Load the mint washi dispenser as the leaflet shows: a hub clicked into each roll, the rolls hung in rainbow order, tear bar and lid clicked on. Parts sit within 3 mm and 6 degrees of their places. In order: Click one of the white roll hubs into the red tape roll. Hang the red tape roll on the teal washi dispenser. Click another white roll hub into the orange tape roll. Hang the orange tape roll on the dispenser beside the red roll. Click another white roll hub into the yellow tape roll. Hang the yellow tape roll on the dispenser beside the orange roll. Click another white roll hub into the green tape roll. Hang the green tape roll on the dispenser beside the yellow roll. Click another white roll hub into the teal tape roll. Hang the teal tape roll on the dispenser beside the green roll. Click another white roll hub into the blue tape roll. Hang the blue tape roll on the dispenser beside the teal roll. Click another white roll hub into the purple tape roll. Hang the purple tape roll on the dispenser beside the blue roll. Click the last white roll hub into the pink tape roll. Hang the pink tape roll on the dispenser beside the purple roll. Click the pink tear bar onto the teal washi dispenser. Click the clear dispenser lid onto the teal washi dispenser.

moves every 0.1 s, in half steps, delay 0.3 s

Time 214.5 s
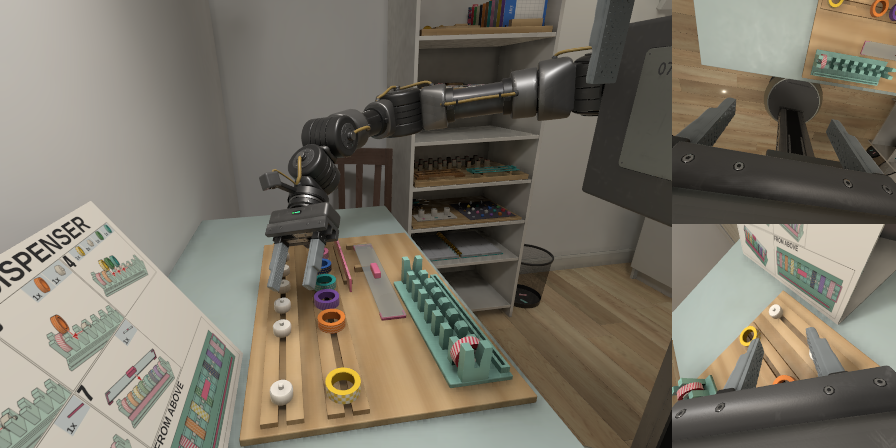C522 R479571362484561422410524537052e534518460 L555503314500600500494500600110e595425261

R498512501
hold
hold
hold
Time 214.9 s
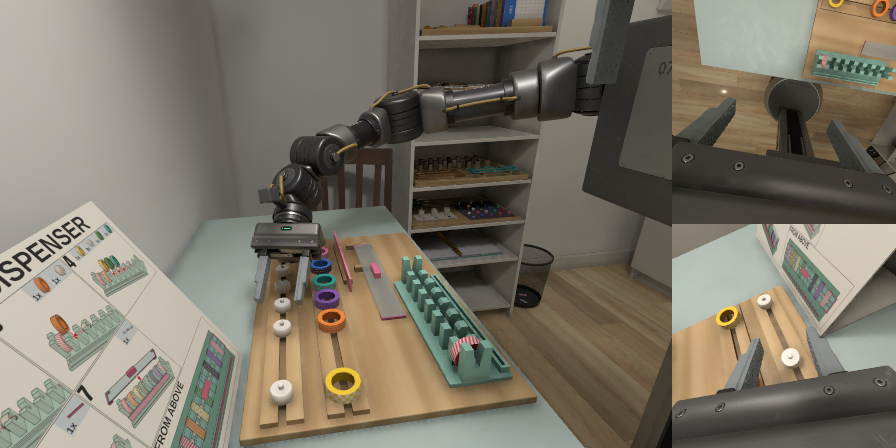C522 R474578364490558419401500512052e533520455 L555503314500600500494500600110e595425261

R500510500500500500464
R502522499
R502530499
R500532500
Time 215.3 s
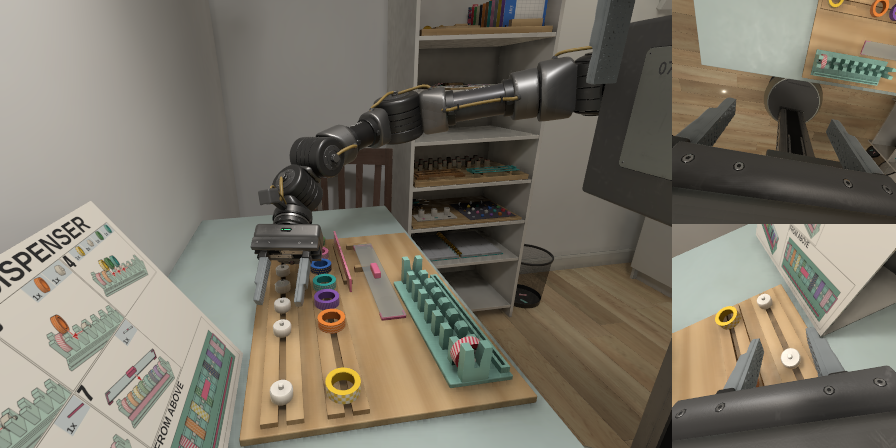C522 R474578364490558419401500512052e533520455 L555503314500600500494500600110e595425261

R501528502
R501520502
R500512500
R500508500
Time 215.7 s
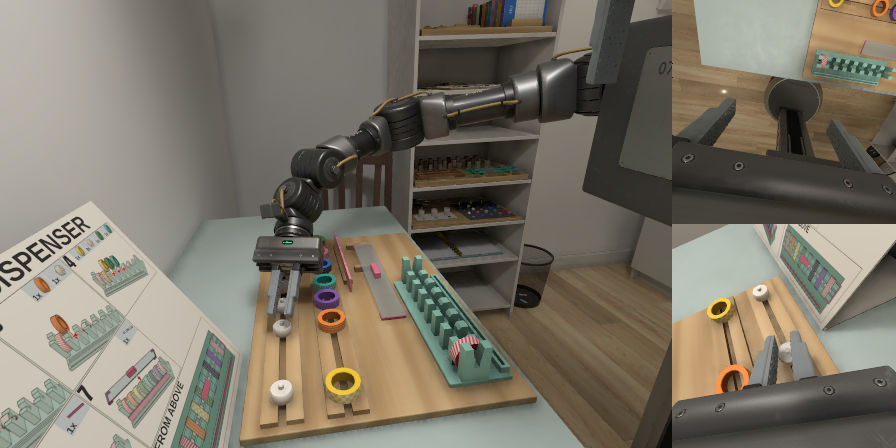C522 R474585364490558419401500512016e533523453 L555503314500600500494500600110e595425261

hold
hold
R500502500500500500484
hold
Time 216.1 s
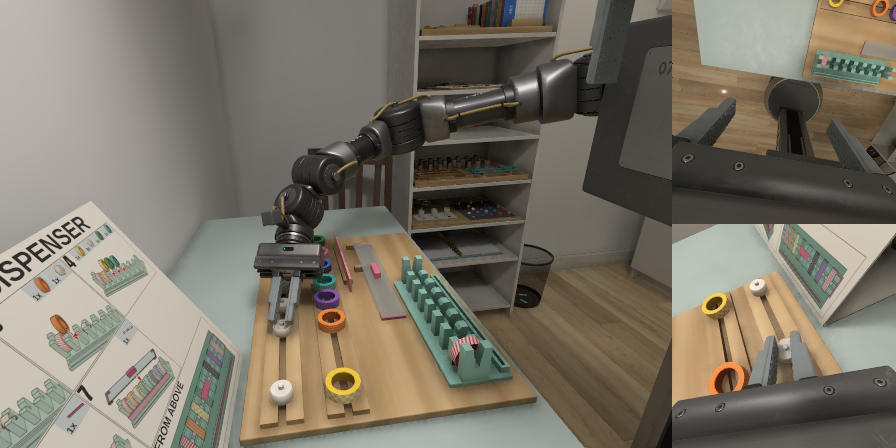C522 R474587364490557419401500512016e533525453 L556503314500600500494500600110e595425261

hold
hold
R501500502
R504486503
R513470507
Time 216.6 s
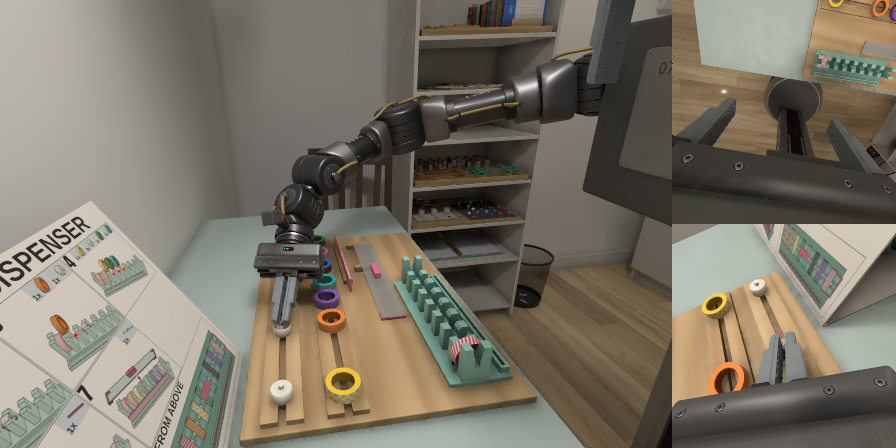C522 R474587364490557419401500512006e533525453 L556503314500600500494500600110e595425261

R541458524
R569458539
R580474547
R575494543
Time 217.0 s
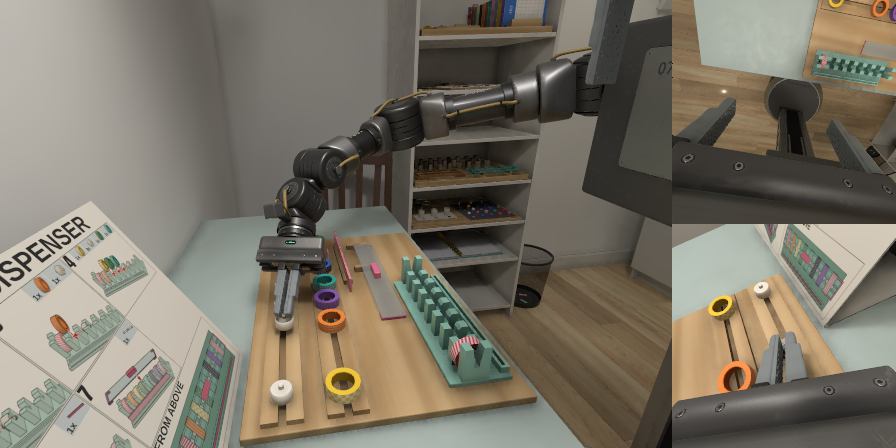C522 R476583365490558419401500513006e534524455 L555503314500600500494500600110e595425261

R555504530
R533506517
R514504506
hold
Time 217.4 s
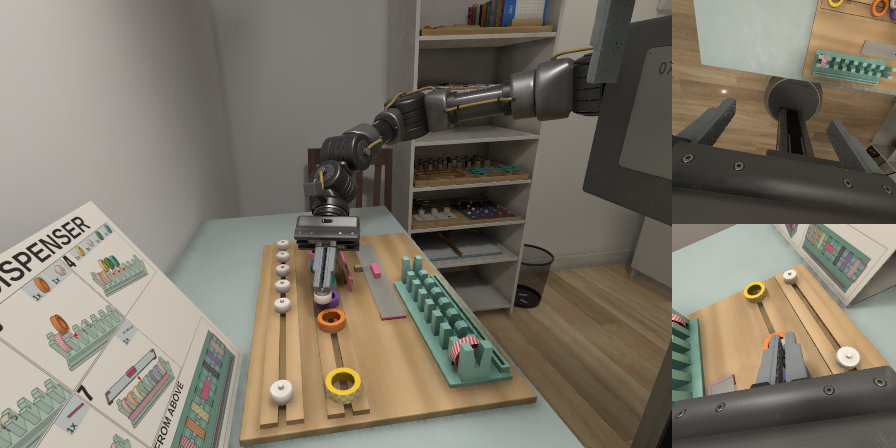C522 R492579374489558419401500513006e541522473 L556503314500600500494500600110e595425261

hold
hold
R498500483
R496500469
R496504464
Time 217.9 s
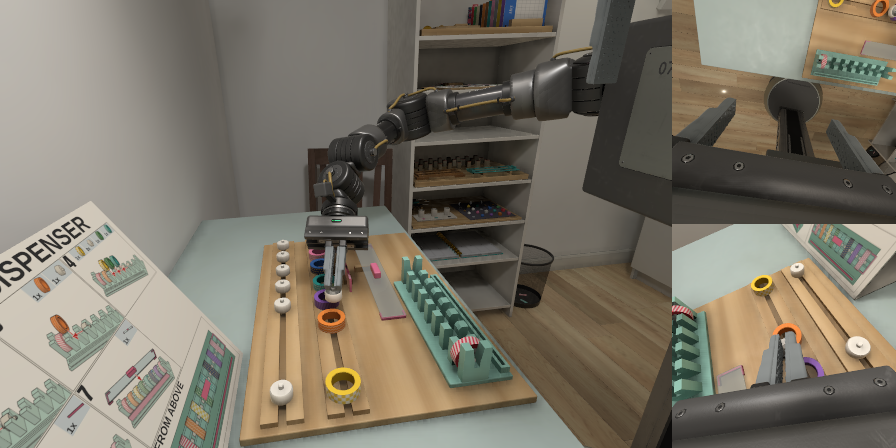C522 R494580376490557419401500512006e544522477 L555503314500600500494500600110e595425261

R496506470
R497510481
R498514492
R501518497
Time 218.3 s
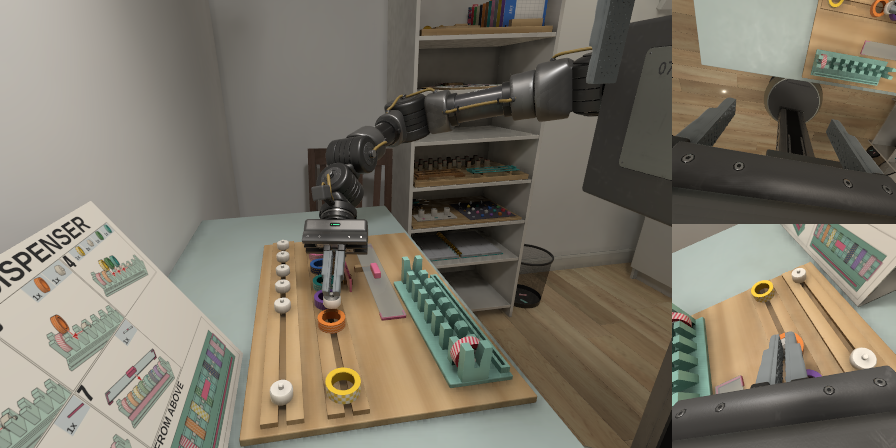C522 R494580371490557419401500512006e541523473 L555503314500600500494500600110e595425261

R502520499
R500524500
R500526500
R500524500
